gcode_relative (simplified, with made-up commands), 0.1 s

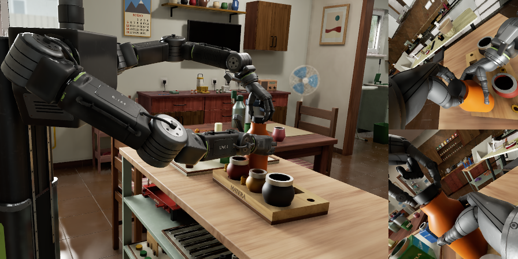R 573 270 148, -11 96 -26, 99 11 -2, 75, tips 12 -5 105, 18 82 106, 4 82 106, -10 82 103, -24 89 85. L 570 274 229, 0 2 -100, -85 53 1, 36, tips 12 -16 104, 20 -65 105, 5 -65 105, -8 -34 48, -18 -34 43. Base. Camera 479 -873 426, -11 97 -21, 99 12 4

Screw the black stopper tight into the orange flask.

T1 G91 G1 X0.0 Y0.0 Z0.0 A0.0 B0.0 C0.0 S60.1
T2 G91 G1 X0.0 Y0.4 Z-0.1 A-0.2 B0.2 C-7.8 S21.5
